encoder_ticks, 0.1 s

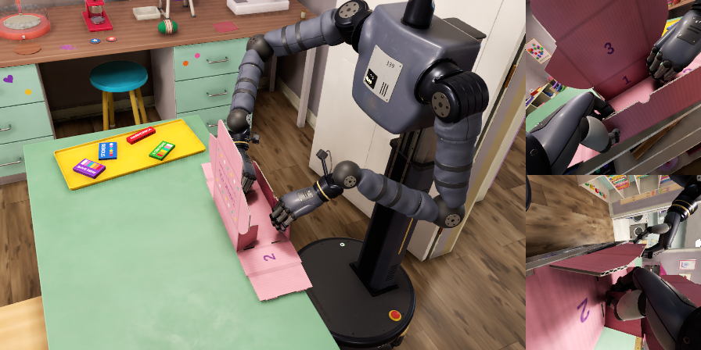R joints 53 42 -85 97 83 -24 -83, 515 -59 870, 60 21 -77, -34 94 0, 0, tips 22 47 120, 20 60 125, 4 52 122, -12 54 122, -28 56 109. L joints -9 13 -20 127 -1 -65 24, 436 117 903, 19 -15 -97, -98 7 -21, 14, tips 12 -35 122, 20 -61 123, 4 -66 123, -12 -65 122, -28 -67 109. Torso joints 783. Base. Camera 941 919 1853, -36 -67 -64, -91 42 7
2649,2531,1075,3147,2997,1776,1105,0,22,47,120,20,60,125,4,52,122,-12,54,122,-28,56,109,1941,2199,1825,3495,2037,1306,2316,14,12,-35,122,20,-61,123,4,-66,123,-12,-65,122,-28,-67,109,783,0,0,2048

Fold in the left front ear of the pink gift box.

2640,2515,1069,3121,3032,1769,1064,0,21,76,102,19,36,114,4,49,120,-12,54,122,-28,56,109,1942,2193,1819,3497,2031,1303,2317,0,16,-44,119,20,-57,122,4,-64,124,-12,-62,122,-28,-64,109,782,0,0,2048
